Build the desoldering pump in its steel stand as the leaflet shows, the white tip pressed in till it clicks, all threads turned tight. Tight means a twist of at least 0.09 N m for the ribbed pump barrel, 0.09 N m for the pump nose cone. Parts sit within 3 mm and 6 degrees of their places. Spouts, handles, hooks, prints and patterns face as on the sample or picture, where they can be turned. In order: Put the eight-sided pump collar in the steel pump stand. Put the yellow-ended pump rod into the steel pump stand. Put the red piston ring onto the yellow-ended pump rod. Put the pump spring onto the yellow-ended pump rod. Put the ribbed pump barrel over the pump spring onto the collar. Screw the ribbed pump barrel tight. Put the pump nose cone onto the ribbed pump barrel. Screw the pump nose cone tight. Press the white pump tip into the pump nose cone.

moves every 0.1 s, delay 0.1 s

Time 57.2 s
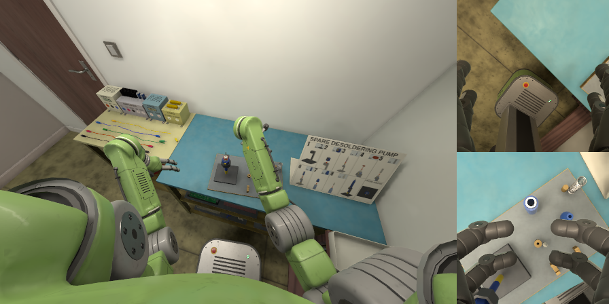C555 R537647356531590529569500427034t518475631i518525631m482525631r482475631e540611268 L424653330505598517588487546126t518574647i518426647m482426647r482574647e451623255

R544529501501524496500e507505510
R544529501502524495500
R544528501502523494500
R543528501503522494500
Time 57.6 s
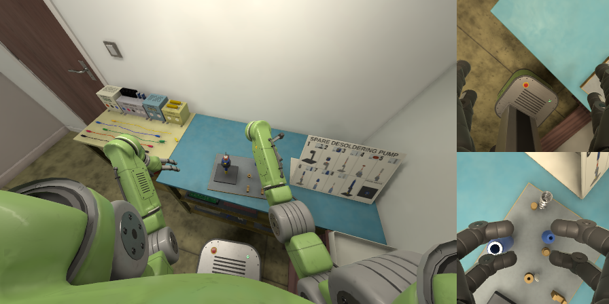C555 R556659357544589514537497407034t518475631i518525631m482525631r482475631e543614272 L424653329505598517588487546126t518574647i518426647m482426647r482574647e451622255

R539527501503521494500
R534524501503518494500
R524516500503513495500
R514510499502507496500
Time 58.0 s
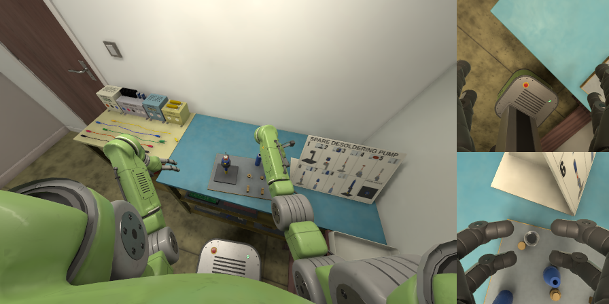C555 R574671357554584501506498400034t518475631i518525631m482525631r482475631e546616279 L423653329505598517588487546126t518574647i518426647m482426647r482574647e451622255

R507504499502503498500
hold
hold
hold
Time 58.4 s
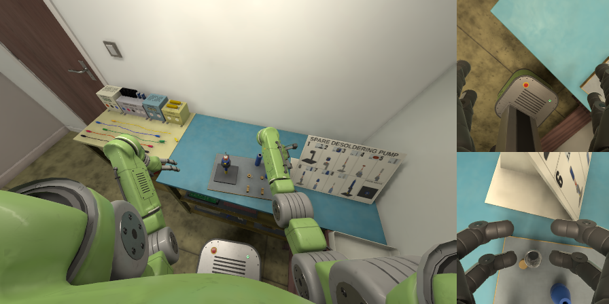C555 R578674357557582499499500400034t518475631i518525631m482525631r482475631e547617280 L423653329505598517588487546126t518574647i518426647m482426647r482574647e451622255

hold
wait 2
R499499499
hold
hold
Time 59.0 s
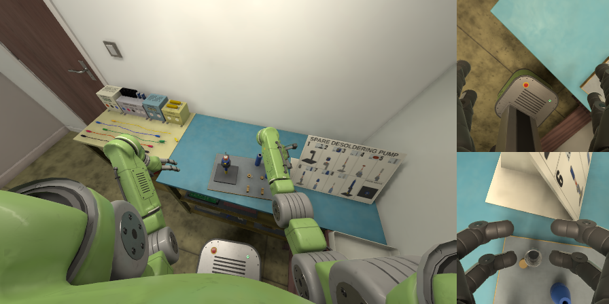C555 R578674357557582500499500400034t518475631i518525631m482525631r482475631e547617280 L423653329505598517588487546126t518574647i518426647m482426647r482574647e451622255

hold
R500504499
R500509499
R500514499
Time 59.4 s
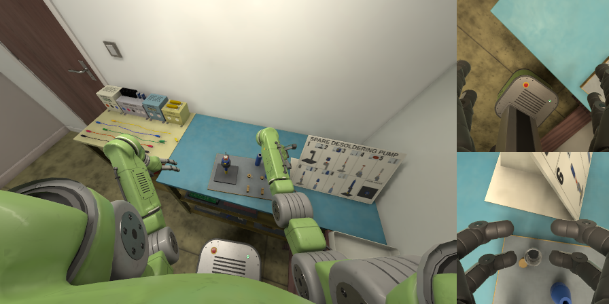C555 R578675357557582500499500400034t518475631i518525631m482525631r482475631e547618280 L423653329505598517588487546126t518574647i518426647m482426647r482574647e451622255

R500517499t500504500i500497500m500497500r500503500
R500515499t500506500i500492500m500495500r500509500
R500510499500500500500i500495500m500495500r500506500
R500505499i500495500m500495500r500506500
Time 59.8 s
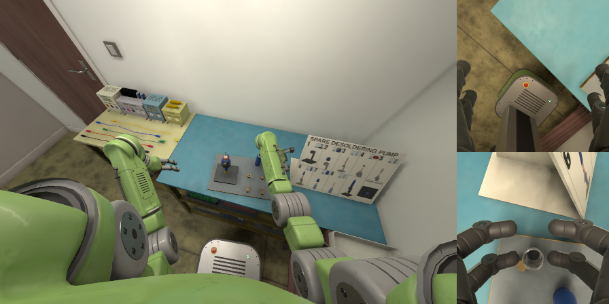C555 R577682357557582499499500400026t518479631i518521631m482522631r482479631e547620281 L423653329505598517588487546126t518574647i518426647m482426647r482574647e451622255

Rt500502500i500495500m500495500r500505500
Rm500495500
Rt500503500m500499500r500501500
Rt500501500i500499500r500502499
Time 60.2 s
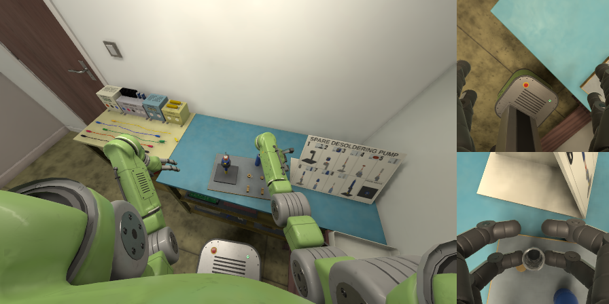C555 R577683357557582499499500400018t518482631i518516631m482518631r482483632e547620281 L423653329505598517588487546126t518574647i518426647m482426647r482574647e451622255

Rt500501499i500497498m500496498r500505497
Rt500502498i500494497m500492496r500508496
Rt500502498r500508496
hold
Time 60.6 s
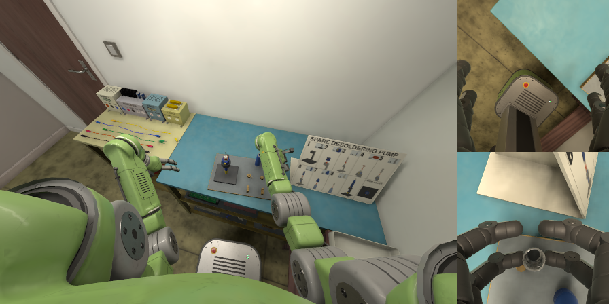C555 R577683357557582499499500400012t518484630i518512629m482517631r482484631e547620281 L423653329505598517588487546126t518574647i518426647m482426647r482574647e451622255

hold
R500493499
R500487499
R499479499499498501500
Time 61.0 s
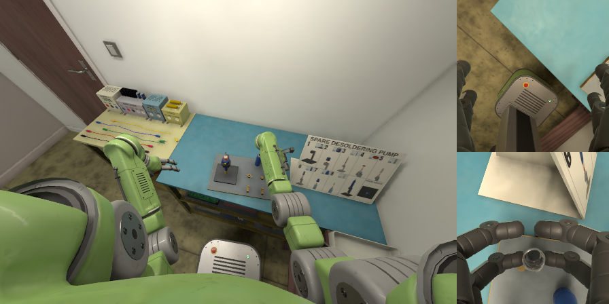C555 R577681357557582499499500400009t518485629i518509628m482517630r482484631e547620281 L423653329505598517588487546126t518574647i518426647m482426647r482574647e451622255

R496472499499496502500
R488467498498490504500
R478464497497485506500
R471461497496481506500
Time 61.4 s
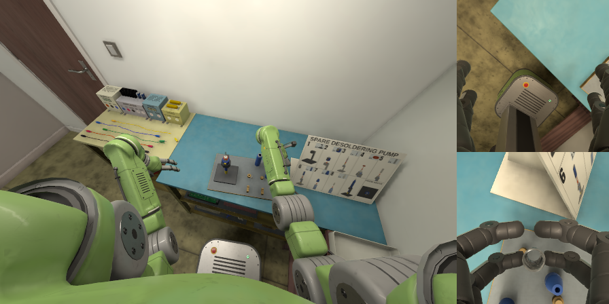C555 R573669357553585504510498401009t518485629i518509628m482517630r482484631e546617278 L423653329505598517588487546126t518574647i518426647m482426647r482574647e451622255

R467461498496479506500
R466461498497478506500
R465462497498478506500
R464463497498477505500
